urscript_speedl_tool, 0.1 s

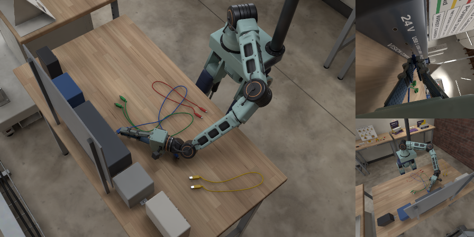R -182 1396 808, -95 6 31, -5 -100 2, 9. Base. Camera 1451, 2 85 53, 100 -3 0

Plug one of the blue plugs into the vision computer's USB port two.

speedl(in_tool([0.000, 0.000, 0.000, 0.00, 0.00, 0.00]), a=5)
rq_move(255)
set_base([0.000, 0.000, 0.00])
